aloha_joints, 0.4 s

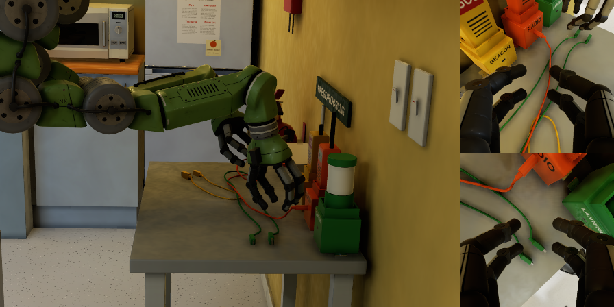R joints -18 -9 83 28 29 -105 94, 575 -59 80, 25 1 -97, 70 -69 18, 39, tips 19 -28 147, 18 28 147, -18 28 147, -18 -28 147. L joints 22 -30 76 56 85 -106 51, 535 168 118, 45 -66 -60, -83 -56 1, 28, tips 18 22 147, 18 -22 147, -18 -22 147, -18 22 147. Torso joints 743. Base. Camera 353 -1448 552, 8 96 -26, 100 -7 3
[0.381, -0.526, 1.324, 0.977, 1.487, -1.849, 0.883, 0.22, 0.018, 0.022, 0.147, 0.018, -0.022, 0.147, -0.018, -0.022, 0.147, -0.018, 0.022, 0.147, -0.306, -0.163, 1.441, 0.489, 0.512, -1.839, 1.639, 0.31, 0.019, -0.028, 0.147, 0.018, 0.028, 0.147, -0.018, 0.028, 0.147, -0.018, -0.028, 0.147, 0.743, 0.000, 0.000, 0.000]

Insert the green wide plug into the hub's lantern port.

[0.450, -0.590, 1.339, 0.897, 1.652, -1.777, 1.134, 0.22, 0.018, 0.022, 0.146, 0.018, -0.022, 0.147, -0.018, -0.022, 0.147, -0.018, 0.022, 0.147, -0.256, -0.113, 1.429, 0.449, 0.593, -1.943, 1.409, 0.31, 0.019, -0.028, 0.147, 0.018, 0.028, 0.147, -0.018, 0.028, 0.147, -0.018, -0.028, 0.147, 0.743, 0.000, 0.000, 0.000]
